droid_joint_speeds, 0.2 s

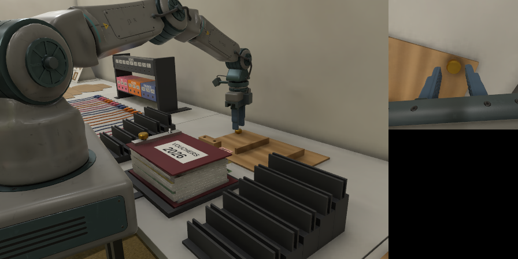R joints -37 76 -24 45 26 63 79, 678 332 40, 0 0 -100, 87 49 0, 38. Torso joints 560. Base. Camera 73 -509 364, 43 85 -31, 88 -47 -5

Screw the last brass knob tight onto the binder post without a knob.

[0.02, 0.10, 0.02, -0.06, 0.00, -0.05, -0.03, 0.65, 0.000, 0.000, 0.000, 0.00]
